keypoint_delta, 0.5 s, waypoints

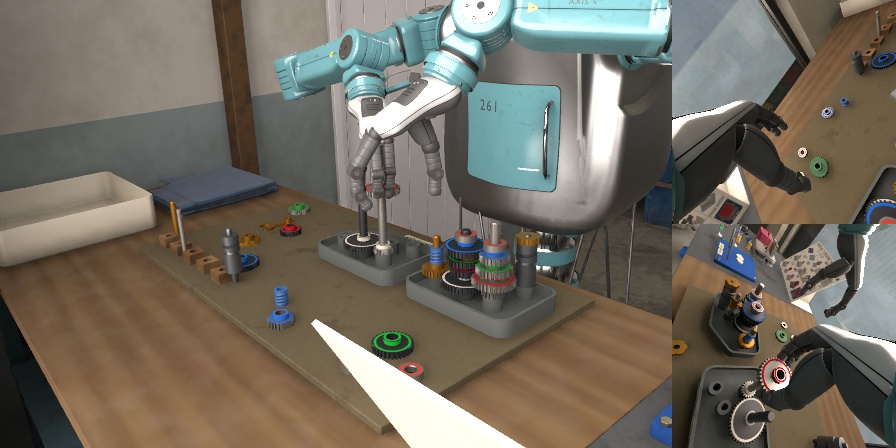R 56 263 896, 0 100 1, 1 1 -100, 49, tips 15 12 124, 24 76 125, 7 76 125. L 65 214 692, 0 100 1, 95 -1 32, 79, tips 15 1 124, 24 -94 125, 6 -94 125. Base. Camera 1227, -2 34 94, 100 6 0

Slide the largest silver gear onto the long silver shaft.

R500533500500501485500500515t501514498i499492498m500494499 L500500500t500500500i500500501m500500500 B500500500
